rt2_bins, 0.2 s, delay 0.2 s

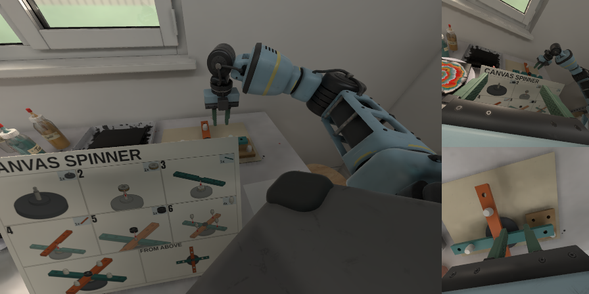R 545 -384 125, 7 -5 -100, -57 -82 0, 33. L 432 125 351, 57 -72 -39, -71 -68 21, 110. Base. Head -43 43. Camera 200 -57 431, 53 -51 -68, -69 -73 0

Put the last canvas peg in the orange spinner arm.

0 95 119 122 123 122 128 178 128 128 128 128 128 128 0 128 128 128 128 128
